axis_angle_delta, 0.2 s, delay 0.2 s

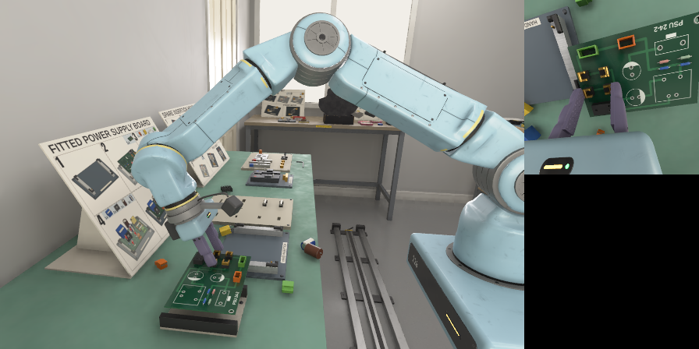R 586 81 66, -41 0 -91, 0 100 0, 40. Camera 433 580 383, 12 -95 -29, -99 -13 2

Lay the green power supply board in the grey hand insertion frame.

position: -2.4 -10.2 0.4; rotation: -0.19 -0.98 -0.04 1.0; gripper: 0.1
